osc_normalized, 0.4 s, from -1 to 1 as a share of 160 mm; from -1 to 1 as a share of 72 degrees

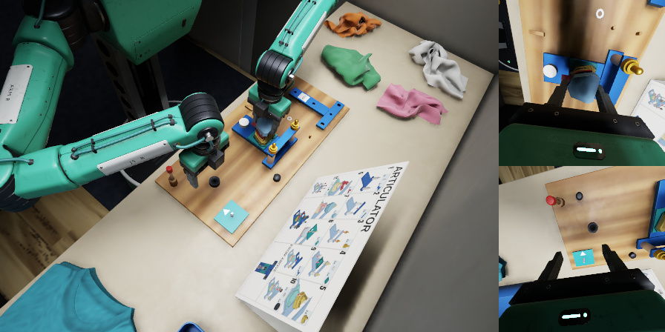R 536 -248 952, 0 0 -100, 1 100 0, 78. L 535 0 901, 1 0 -100, 100 1 1, 55. Base. Camera 805 -487 1612, -26 42 -87, 77 63 7

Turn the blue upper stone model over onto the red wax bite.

[0.000, 0.000, 0.000, 0.000, 0.000, 0.000, -0.42, 0.000, 0.000, 0.000, 0.000, 0.000, 0.000, -0.18, 0.000, 0.000, 0.000]
